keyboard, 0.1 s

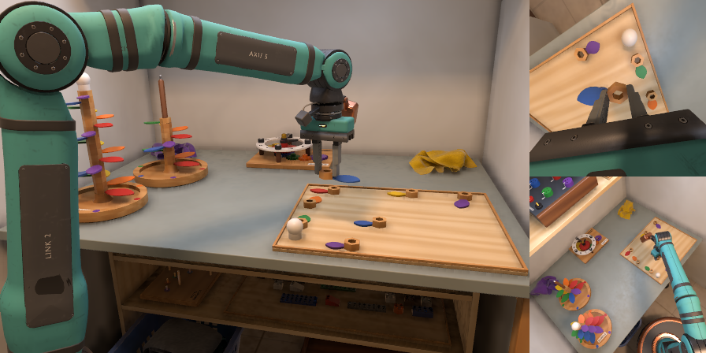R 130 301 947, 0 100 0, -87 0 50, 32. Base. Camera 456, -1 31 95, 100 4 0

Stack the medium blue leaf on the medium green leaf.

> a17 r12 w18 e4 x2
